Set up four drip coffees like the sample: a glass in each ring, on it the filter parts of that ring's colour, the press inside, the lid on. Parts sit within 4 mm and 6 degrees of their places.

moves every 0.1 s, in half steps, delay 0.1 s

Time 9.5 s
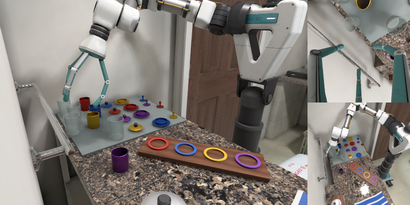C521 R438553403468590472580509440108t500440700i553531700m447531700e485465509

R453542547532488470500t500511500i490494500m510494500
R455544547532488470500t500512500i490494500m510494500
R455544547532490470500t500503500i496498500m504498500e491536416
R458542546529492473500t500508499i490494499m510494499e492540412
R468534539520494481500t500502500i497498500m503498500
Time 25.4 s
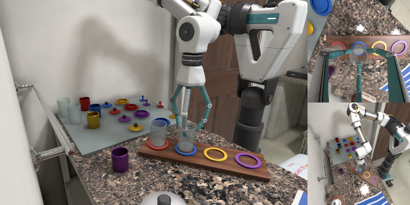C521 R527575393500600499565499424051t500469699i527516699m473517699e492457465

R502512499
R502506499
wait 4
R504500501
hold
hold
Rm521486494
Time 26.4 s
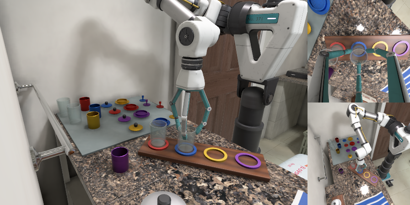C521 R527577393500600499565499424051t500469699i527516699m473516699e492459464

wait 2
R502500499t500508498i489493497m511493497
Rt500501500i500500501m501500500
Rt500499500i501500500m499501500
Rt500499500i501501500m499501500
Rt500498500i501501500m498501500
Rt500498500i502501500m498501500
Rt500493500i506503500m495503500
Rm495502500
hold
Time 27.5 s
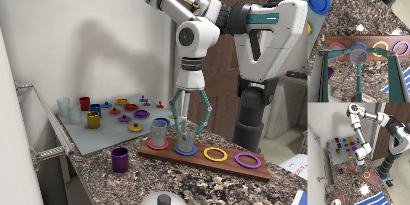C521 R527577393500600499565499424060t500464699i531519700m469519699e492459464

hold
R502492501t500500501
R502480501
R497458503
R488434507e505460533
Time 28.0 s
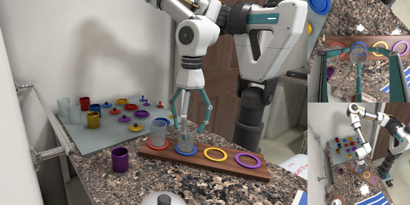C521 R527576393500600499565499424068t500459700i535521700m465520699e492458465

R461428520e498460558
R427438537499504502500
R396460551500508500500
R378480561502510501500
R372494563502512501500e480514598
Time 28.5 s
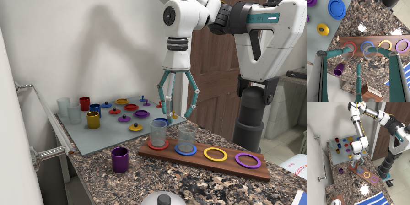C521 R514564399500600498563499423068t500460700i535521700m465520699e490452477

R371502565502512501500e485518589
R372504563501514502500e488520584
R372506563501514502500e490524578
R372506563501514502500e486542577
R370506562502514501500e485552573
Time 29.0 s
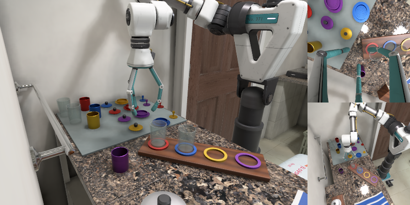C521 R487565412500600499556499417068t500460700i535521700m465520699e487456496

R372508563502514501500
R370508562501514502500
R372508563501514502500
R372506563499514502500e497526532
R371506565500514500500e498522522
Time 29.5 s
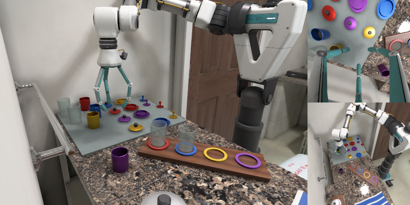C521 R460567425500600500548500412068t500460700i535521700m465520699e485465509

R371506565499514502500e496522513
R372506563501514502500e493528502
R372506563501514502500e492526491
R378506561501512502500
R391504554
